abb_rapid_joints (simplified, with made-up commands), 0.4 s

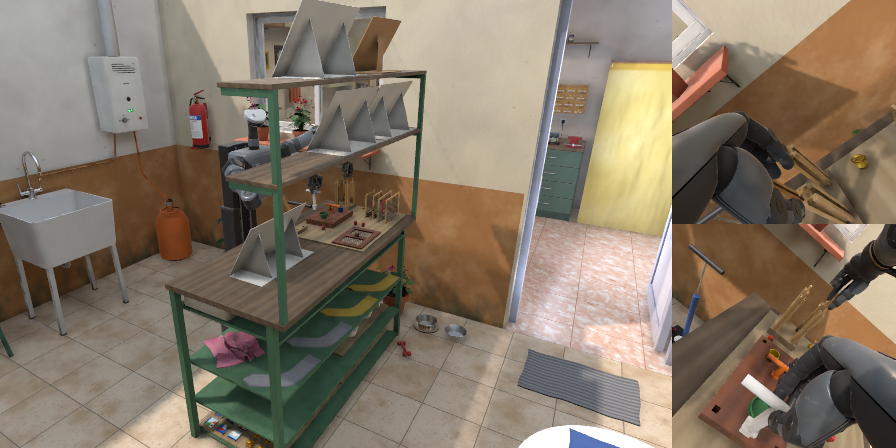R joints 57 40 -36 120 89 -85 -12, 453 29 1128, 0 -1 -100, -5 100 -1, 6, tips 17 35 123, 25 58 124, 6 56 124, -13 41 58. L joints 96 94 -88 108 -103 108 -59, 471 380 1137, 1 0 -100, 5 -100 0, 32, tips 17 -23 124, 26 -71 125, 6 -71 125, -13 -40 67. Torso joints 709. Base. Camera 1816 -1953 1857, -49 80 -36, 85 52 0
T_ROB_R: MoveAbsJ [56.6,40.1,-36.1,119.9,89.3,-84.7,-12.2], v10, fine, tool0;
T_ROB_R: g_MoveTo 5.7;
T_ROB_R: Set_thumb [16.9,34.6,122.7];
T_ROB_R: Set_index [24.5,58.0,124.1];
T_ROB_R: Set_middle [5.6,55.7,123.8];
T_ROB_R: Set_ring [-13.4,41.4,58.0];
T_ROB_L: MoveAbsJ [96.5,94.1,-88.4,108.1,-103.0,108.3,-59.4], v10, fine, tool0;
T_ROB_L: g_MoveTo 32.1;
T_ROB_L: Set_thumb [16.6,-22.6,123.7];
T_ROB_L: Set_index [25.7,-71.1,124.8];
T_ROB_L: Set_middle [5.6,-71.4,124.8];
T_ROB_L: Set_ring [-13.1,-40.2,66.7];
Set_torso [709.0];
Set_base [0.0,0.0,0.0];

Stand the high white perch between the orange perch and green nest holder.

T_ROB_R: MoveAbsJ [63.4,28.1,-45.3,108.4,81.5,-79.7,-10.7], v300, fine, tool0;
T_ROB_R: g_MoveTo 0.0;
T_ROB_R: Set_thumb [18.8,51.9,116.6];
T_ROB_R: Set_index [23.5,49.1,120.4];
T_ROB_R: Set_middle [5.6,48.2,119.9];
T_ROB_R: Set_ring [-13.3,41.5,57.8];
T_ROB_L: MoveAbsJ [96.5,94.1,-88.4,108.1,-102.9,108.3,-59.4], v10, fine, tool0;
T_ROB_L: Set_thumb [16.8,-22.1,123.0];
T_ROB_L: Set_index [25.7,-71.4,124.2];
T_ROB_L: Set_middle [5.6,-71.6,124.1];
T_ROB_L: Set_ring [-13.1,-40.2,66.8];
